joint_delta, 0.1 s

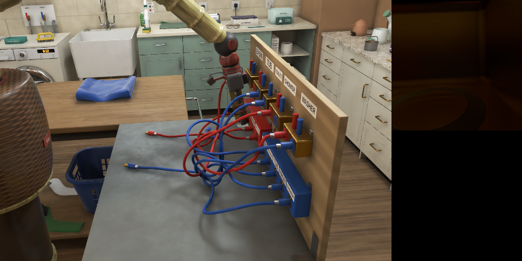R joints -17 70 8 52 -9 38 23, 839 213 118, 21 -4 -98, -1 -100 4, 31. Torso joints 478. Base. Camera 593 -995 664, 5 90 -44, 100 -8 -4

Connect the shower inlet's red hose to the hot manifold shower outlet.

R500497500502500499500501
